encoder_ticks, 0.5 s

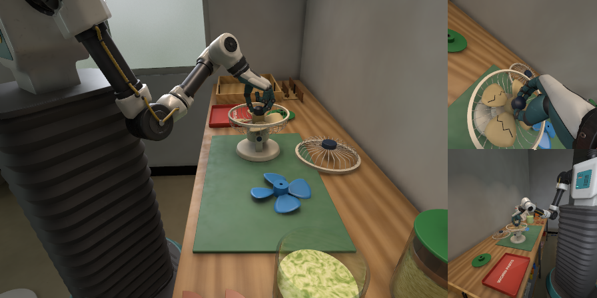R joints 9 11 109 -18 -94 47, 440 -360 177, 0 0 -100, 62 -78 0, 25, tips 15 26 124, 24 68 126, 6 66 125, -10 40 62, -21 40 56. Torso joints 433. Base. Camera -258 -802 490, 66 57 -49, 63 -77 -5
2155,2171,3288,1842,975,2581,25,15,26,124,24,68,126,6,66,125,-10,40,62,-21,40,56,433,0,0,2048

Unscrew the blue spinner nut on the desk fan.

2032,2507,3372,2462,1230,2161,10,15,40,121,23,60,124,6,60,123,-10,41,58,-21,41,52,433,0,0,2048
